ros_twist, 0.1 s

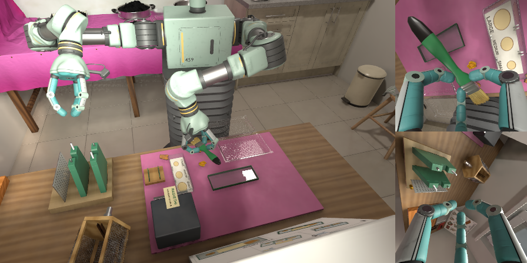R 498 -403 289, 67 -7 -74, 74 -1 67, 20, tips 0 -18 146, 15 9 147, -15 9 147. L 488 -31 91, 18 30 -94, 30 -92 -24, 30, tips 0 24 132, 17 -11 131, -21 -12 132. Base. Camera 1051 -126 688, -73 9 -67, 12 99 1

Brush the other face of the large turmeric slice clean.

right_twist: {linear: {x: 0.000, y: 0.000, z: 0.000}, angular: {x: 0.00, y: 0.00, z: 0.00}}
right_gripper: {position: 0.020}
right_thumb: {thumb_x: 0.000, thumb_y: 0.000, thumb_z: 0.000}
right_index: {index_x: 0.000, index_y: 0.000, index_z: 0.000}
right_middle: {middle_x: 0.000, middle_y: 0.000, middle_z: 0.000}
left_twist: {linear: {x: -0.036, y: -0.063, z: 0.001}, angular: {x: -0.13, y: 0.27, z: -0.66}}
left_gripper: {position: 0.015}
left_thumb: {thumb_x: 0.000, thumb_y: 0.000, thumb_z: 0.000}
left_index: {index_x: 0.000, index_y: 0.000, index_z: 0.000}
left_middle: {middle_x: 0.000, middle_y: 0.000, middle_z: 0.000}
cmd_vel: {linear: {x: 0.000, y: 0.000}, angular: {z: 0.00}}
